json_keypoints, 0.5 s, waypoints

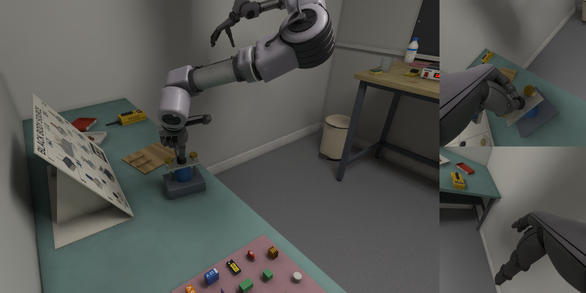R 402 -424 293, 0 0 -100, 100 0 0, 96, tips 15 -12 123, 26 105 124, 5 106 125, -16 106 122, -40 102 103. L 315 453 130, 0 0 -100, -51 86 0, 1, tips 16 -39 123, 21 -56 124, 5 -54 124, -11 -40 65, -27 -38 59. Base. Camera 14 1092 564, 23 -83 -51, -97 -26 -2
{"right": {"points": [402.2, -423.8, 413.4, 344.2, -423.8, 293.4, 460.2, -423.7, 293.4], "thumb": [15.0, -12.0, 123.1], "index": [25.9, 105.4, 124.4], "middle": [5.0, 106.3, 125.3], "ring": [-16.1, 106.2, 121.7], "little": [-39.7, 102.0, 103.2]}, "left": {"points": [314.9, 453.7, 249.9, 309.1, 462.6, 129.9, 320.0, 444.4, 129.9], "thumb": [15.6, -38.7, 123.3], "index": [21.2, -55.8, 124.5], "middle": [5.0, -54.0, 124.0], "ring": [-11.3, -40.2, 65.3], "little": [-27.1, -37.8, 59.0]}, "base": [0.0, 0.0, 0.000]}

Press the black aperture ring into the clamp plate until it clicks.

{"left": {"points": [314.9, 453.9, 245.9, 308.7, 463.6, 125.9, 320.5, 443.8, 125.9], "thumb": [15.0, -37.9, 124.2], "index": [21.1, -56.0, 125.8], "middle": [5.0, -55.8, 125.1], "ring": [-11.3, -40.2, 65.9], "little": [-27.1, -37.8, 59.8]}, "base": [0.1, -0.1, 0.000]}
